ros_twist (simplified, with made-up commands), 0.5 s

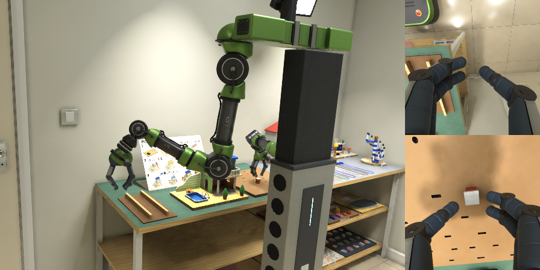R 498 -376 76, 0 3 -100, 1 100 3, 38, tips 0 -28 146, 12 27 147, -12 27 146. L 306 570 208, 0 0 -100, 17 99 0, 18, tips 0 18 146, 12 -17 147, -12 -17 147. Base. Camera -936 1049 680, 81 -56 -19, -56 -83 5

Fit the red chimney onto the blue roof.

right_twist: {linear: {x: 0.001, y: -0.001, z: -0.050}, angular: {x: 0.00, y: 0.00, z: 0.00}}
right_gripper: {position: 0.038}
right_thumb: {thumb_x: 0.000, thumb_y: 0.000, thumb_z: 0.000}
right_index: {index_x: 0.000, index_y: 0.000, index_z: 0.000}
right_middle: {middle_x: 0.000, middle_y: 0.000, middle_z: 0.000}
left_twist: {linear: {x: 0.000, y: 0.000, z: 0.000}, angular: {x: 0.00, y: 0.00, z: 0.00}}
left_gripper: {position: 0.018}
left_thumb: {thumb_x: 0.000, thumb_y: 0.000, thumb_z: 0.000}
left_index: {index_x: 0.000, index_y: 0.000, index_z: 0.000}
left_middle: {middle_x: 0.000, middle_y: 0.000, middle_z: 0.000}
cmd_vel: {linear: {x: 0.000, y: 0.000}, angular: {z: 0.000}}
